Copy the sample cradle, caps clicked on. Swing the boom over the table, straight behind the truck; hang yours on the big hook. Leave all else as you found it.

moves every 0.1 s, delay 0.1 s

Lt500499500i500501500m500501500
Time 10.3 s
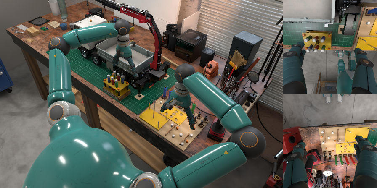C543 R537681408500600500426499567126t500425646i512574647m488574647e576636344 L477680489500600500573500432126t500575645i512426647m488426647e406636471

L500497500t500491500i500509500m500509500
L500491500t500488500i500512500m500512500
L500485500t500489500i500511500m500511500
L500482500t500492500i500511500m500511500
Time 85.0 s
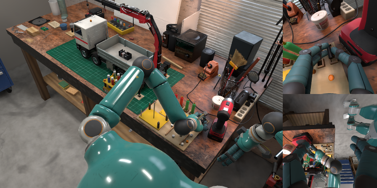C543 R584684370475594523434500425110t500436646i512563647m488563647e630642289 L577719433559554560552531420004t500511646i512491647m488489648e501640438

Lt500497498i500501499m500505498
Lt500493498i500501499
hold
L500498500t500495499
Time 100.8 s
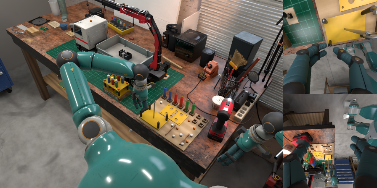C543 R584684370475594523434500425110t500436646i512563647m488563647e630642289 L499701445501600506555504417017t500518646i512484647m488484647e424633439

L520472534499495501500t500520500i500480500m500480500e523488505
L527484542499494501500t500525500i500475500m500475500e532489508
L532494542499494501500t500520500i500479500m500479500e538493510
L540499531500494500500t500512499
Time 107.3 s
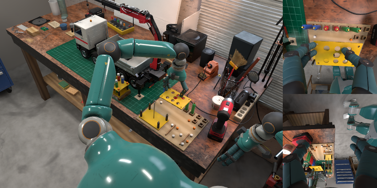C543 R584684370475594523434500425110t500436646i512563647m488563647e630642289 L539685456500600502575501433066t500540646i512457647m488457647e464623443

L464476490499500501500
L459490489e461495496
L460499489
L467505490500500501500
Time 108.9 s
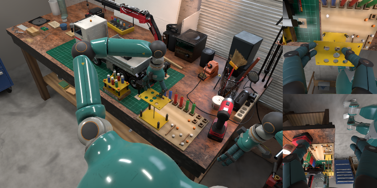C543 R584684370475594523434500425110t500436646i512563647m488563647e630642289 L514683449499600502574502433066t500540646i512457647m488457647e441624441

L500507499
L500506500
L500506500
L500507500
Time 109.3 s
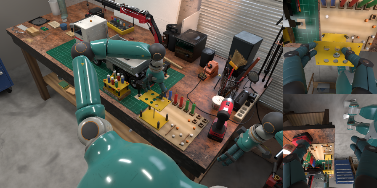C543 R584684370475594523434500425110t500436646i512563647m488563647e630642289 L515686449500600502574501433066t500540646i512457647m488457647e440625442

L500507500
L500507500
L500508500
L500510500
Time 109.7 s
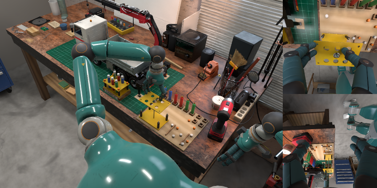C543 R584684370475594523434500425110t500436646i512563647m488563647e630642289 L515689449500600502574501433066t500540646i512457647m488457647e440626442

L500516500e501501501
L500522500
L500524500
L500523500
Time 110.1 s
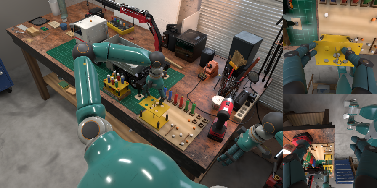C543 R584684370475594523434500425110t500436646i512563647m488563647e630642289 L515698449500600502574501433066t500540646i512457647m488457647e441628443

L500517500
L500511500
L500506500
L500504500
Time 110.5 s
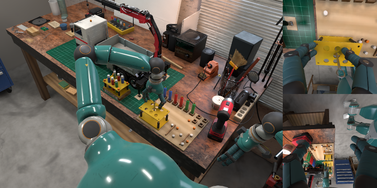C543 R584684370475594523434500425110t500436646i512563647m488563647e630642289 L515703449500600502574501433066t500540646i512457647m488457647e442630444

hold
L500501500
L500501500
hold
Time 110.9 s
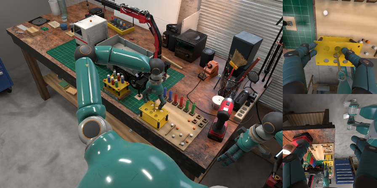C543 R584684370475594523434500425110t500436646i512563647m488563647e630642289 L515704449500600502574501433066t500540646i512457647m488457647e442630445

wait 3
L501501500
hold
L501502500
L500502500
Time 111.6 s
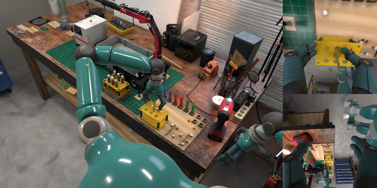C543 R584684370475594523434500425110t500436646i512563647m488563647e630642289 L515705449500600502574501433066t500540646i512457647m488457647e442630445

L500503500
L499504500
L500504499
L500504500
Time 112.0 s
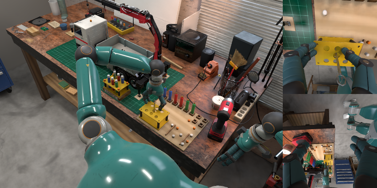C543 R584684370475594523434500425110t500436646i512563647m488563647e630642289 L515706449500600502574501433066t500540646i512457647m488457647e442631445

L500505500
L500505500
L500504500
L500504500
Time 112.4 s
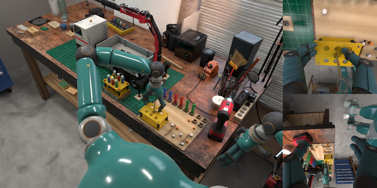C543 R584684370475594523434500425110t500436646i512563647m488563647e630642289 L515708449500600502574501433066t500540646i512457647m488457647e442631445

L500504500
L500499500
hold
hold
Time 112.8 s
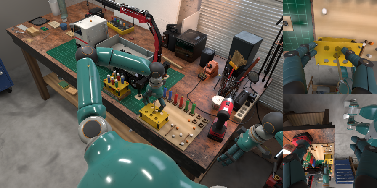C543 R584684370475594523434500425110t500436646i512563647m488563647e630642289 L515708449500600502574501433066t500540646i512457647m488457647e442631445

hold
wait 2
L503500504
L506500509
L507500512
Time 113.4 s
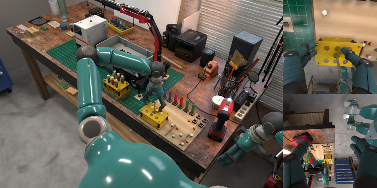C543 R584684370475594523434500425110t500436646i512563647m488563647e630642289 L516708451500600502574501433066t500540646i512457647m488457647e444632446

L508500512
L508500512
L508500512
L507500512
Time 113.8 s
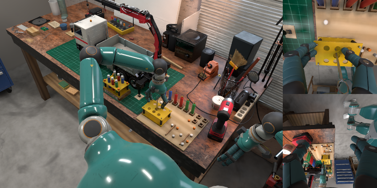C543 R584684370475594523434500425110t500436646i512563647m488563647e630642289 L519708456500600502574501433066t500540646i512457647m488457647e447632447

L507500511
L505499509
L503499505
L501500502t500493499i500506499m500506499
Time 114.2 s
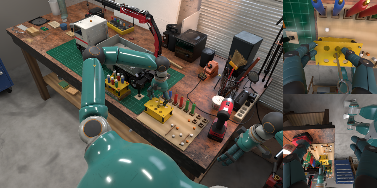C543 R584684370475594523434500425110t500436646i512563647m488563647e630642289 L521708460500600502574501433066t500540646i512457647m488457647e449633447

Lt500502500i500501500m500500499
Lt500508500i500496500m500496500
Lt500509500i500495500m500495500
Li500495500
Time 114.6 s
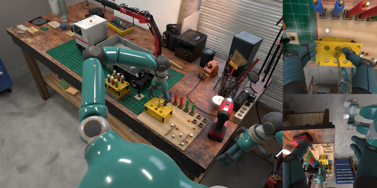C543 R584684370475594523434500425110t500436646i512563647m488563647e630642289 L521708460500600502574501433074t500546646i512455647m488455647e449633447

Lt500503500i500498500
hold
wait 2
L501492499500501500500
L505484497500503500500t500495500i500504500m500504500
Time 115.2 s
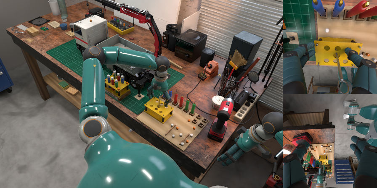C543 R584684370475594523434500425110t500436646i512563647m488563647e630642289 L521707460500600502574501433079t500549646i512453647m488453647e449633447

L516483491500507500500t500487500i500512500m500512500e514490497
L527487483500511501500i500512500
L537491477500514501500t500489500i500512500m500512500
L542495474499516500500t500489500i500512500m500512500
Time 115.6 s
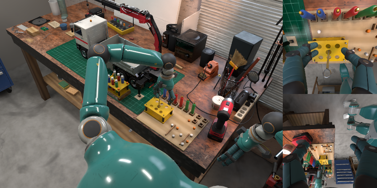C543 R584684370475594523434500425110t500436646i512563647m488563647e630642289 L532701453500600502563502423055t500536646i512464647m488464647e459630446

L543500474499517500500t500488500i500512500m500512500e542499496
L543503474499517500500t500488500i500512500m500512500e544501494
L541510475500516500500t500488500i500512500m500513500e541504493
L537517478500515500500t500496499i500503499m500503499
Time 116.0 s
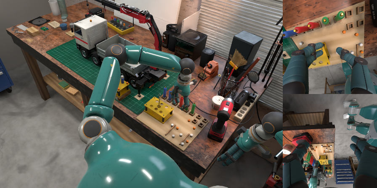C543 R584684370475594523434500425110t500436646i512563647m488563647e630642289 L550703442500600501542501409027t500522646i512478647m488478647e477630444

L527523484499513500500t500487496i500510497m500510497
L516526490499511500500t500498499i500502499m500502499
L508524495500506499500t500490497i500508498m500509498
L503518498500502499500t500503502i500500502m500500502
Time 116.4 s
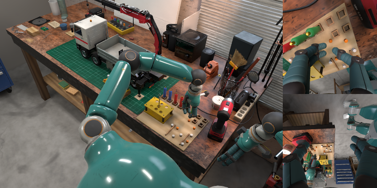C543 R584684370475594523434500425110t500436646i512563647m488563647e630642289 L559713437500600500528500404014t500515644i512484645m488484645e487636444

L500512500t500497500i500502500m500502500
L500507500t500490497i500507498m500507498
Lt500503501i500499500m500499500
Li500498501m500497501
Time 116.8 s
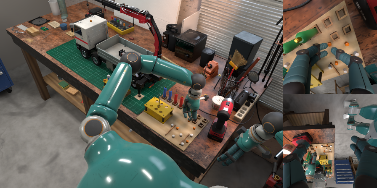C543 R584684370475594523434500425110t500436646i512563647m488563647e630642289 L559716437500600500527500404003t500509643i512488644m488489645e488638444

Lm500495502
hold
Li500499501
L500502500
L500505500
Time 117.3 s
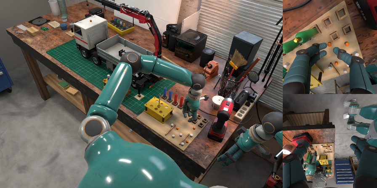C543 R584684370475594523434500425110t500436646i512563647m488563647e630642289 L559717437500600500527500404016t500517645i512484647m488484646e488638444

L500506500
L500505500
L500505500
L500506500
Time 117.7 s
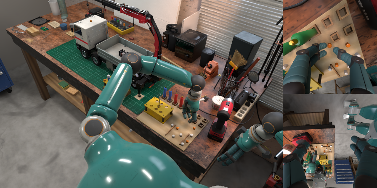C543 R584684370475594523434500425110t500436646i512563647m488563647e630642289 L559719437500600500527500404016t500517645i512484647m488484646e488639444

L500506500
L500505500
L500505500
L500505500
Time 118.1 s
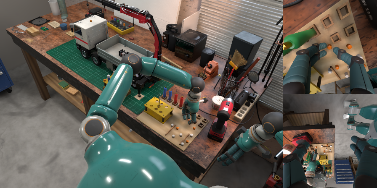C543 R584684370475594523434500425110t500436646i512563647m488563647e630642289 L559721437500600500528500404016t500517645i512484647m488484646e488641445

L500500500
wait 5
Lt500498500i500503500m500502500
Lt500496500i500505500m500505500
Lt500496500i500505500
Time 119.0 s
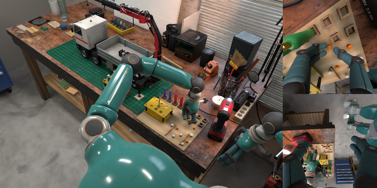C543 R584684370475594523434500425110t500436646i512563647m488563647e630642289 L559721437500600500528500404014t500516645i512485647m488485646e488641445

Lt500496500i500505500m500505500
Lt500496500i500505500m500505500
Lt500501500i500501500m500505500
Lt500501500m500505500
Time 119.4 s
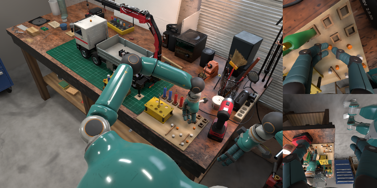C543 R584684370475594523434500425110t500436646i512563647m488563647e630642289 L559721437500600500528500404006t500513645i512489647m488490647e488641445

Lt500498500i500503499m500501500
L500500500t500495499i500504499m500501499
L500494500m500500499
L500484500i500505498
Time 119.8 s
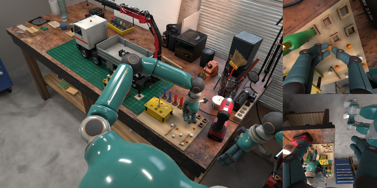C543 R584684370475594523434500425110t500436646i512563647m488563647e630642289 L559721437500600500527500404004t500512646i512489647m488494646e488640445

L498472501501500500500
L494463502
L483461507502500500500
L472465513
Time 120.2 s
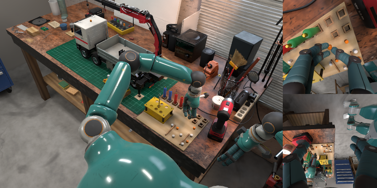C543 R584684370475594523434500425110t500436646i512563647m488563647e630642289 L557708438500600501527501404003t500512646i512489647m488494646e483633444

L465479517502500500500e461487505
L462493518e461492505
L467502516501500500500
L474505513501500500500
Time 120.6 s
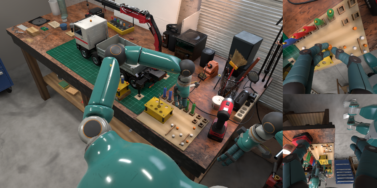C543 R584684370475594523434500425110t500436646i512563647m488563647e630642289 L542701445501600504528504404003t500512646i512489647m488494646e467630446

L484507508501500500500
L494508504
L499507501
L500505500
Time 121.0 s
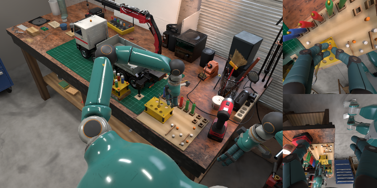C543 R584684370475594523434500425110t500436646i512563647m488563647e630642289 L536704448501600505527505404003t500512646i512489647m488494646e463631447

L500503500
L500502500
hold
hold
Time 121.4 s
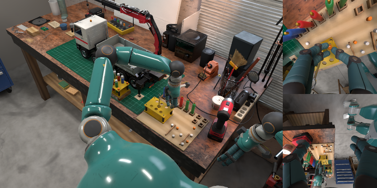C543 R584684370475594523434500425110t500436646i512563647m488563647e630642289 L536705448501600505528505404003t500512646i512489647m488494646e463632447

hold
L500502500502500499500
L501504499503500497500
L500504499
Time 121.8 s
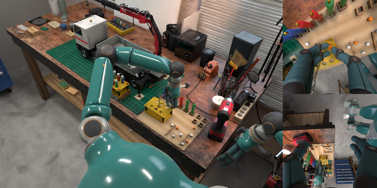C543 R584684370475594523434500425110t500436646i512563647m488563647e630642289 L537706448503600508528507404003t500512646i512489647m488494646e462632447

L500504500501500499500
L500505500
L500505500
L500504500
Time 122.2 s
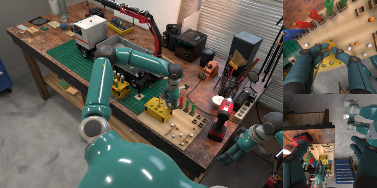C543 R584684370475594523434500425110t500436646i512563647m488563647e630642289 L537708448504600509528507404003t500512646i512489647m488494646e462633448

hold
hold
Li500504499
Lt500499500i500502500
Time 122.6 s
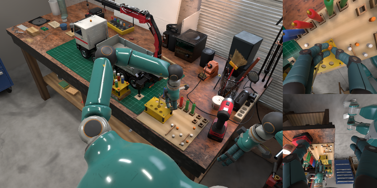C543 R584684370475594523434500425110t500436646i512563647m488563647e630642289 L537708448504600509528507404003t500512646i512489647m488494646e462633448

Lt500501500i500499500
Lt500502500i500498500m500498500
Lt500504500i500497499m500496500
Lt500505500i500496499m500495500
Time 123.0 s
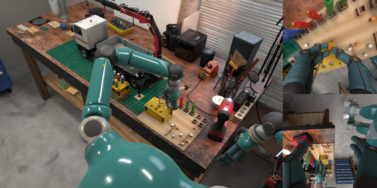C543 R584684370475594523434500425110t500436646i512563647m488563647e630642289 L537708448504600509528507404007t500513646i512487647m488492646e462633448

Lt500505500m500493501
Lt500505500m500494501
Lt500501500m500495501
L500495500499500501500
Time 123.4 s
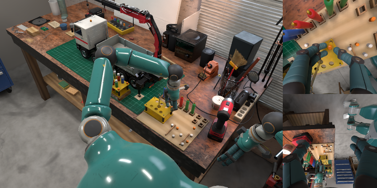C543 R584684370475594523434500425110t500436646i512563647m488563647e630642289 L537708448504600509528507404017t500519646i512484647m488486646e462633448

L501488500497500502500
L501488505495500502500t500499500
L501493512494500502500
L501498513495500502500
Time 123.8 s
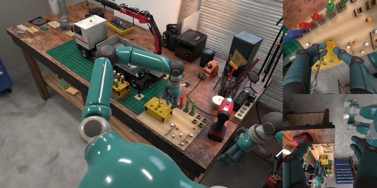C543 R584684370475594523434501425110t500436646i512563647m488563647e630642289 L537704450501600502528502404016t500517646i512484647m488485647e463633448

L501502510
L500504506
L500506503
L500506501
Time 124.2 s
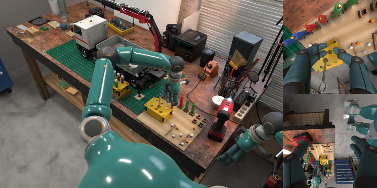C543 R584684370475594523434501425110t500436646i512563647m488563647e630642289 L537705453500600500527500404016t500517645i512484647m488485647e464634448

L500507500
L500508500
L499509501
Lt500502501
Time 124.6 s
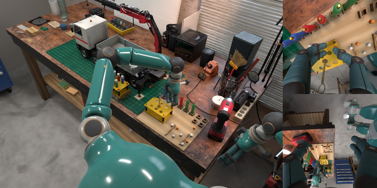C543 R584684370475594523434501425110t500436646i512563647m488563647e630642289 L537706453501600500527499404014t500515644i512484647m488485647e464635448

hold
Lt500503502
L499508502
hold
L500502501t500504503e502496498
L501495499501499501500
L508489491501496501500
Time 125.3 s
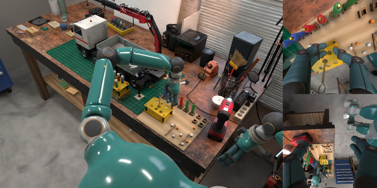C543 R584684370475594523434500425110t500436646i512563647m488563647e630642289 L537705453500600500528500404016t500517646i512484647m488484647e464634448

L518486480501494500500t500501500
L526489471501492500500t500498499
L531494466500490500500
L533499465500489500500t500498499e536492488
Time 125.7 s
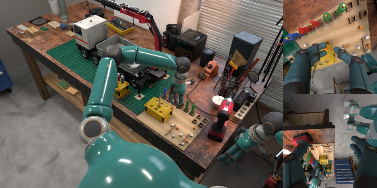C543 R584684370475594523434501425110t500436646i512563647m488563647e630642289 L546701444500600500537500407017t500518646i512484647m488484647e474630445

L533504465500489500500t500499499
L530510467500489500500
L527519471500490500500
L519524480500492500500
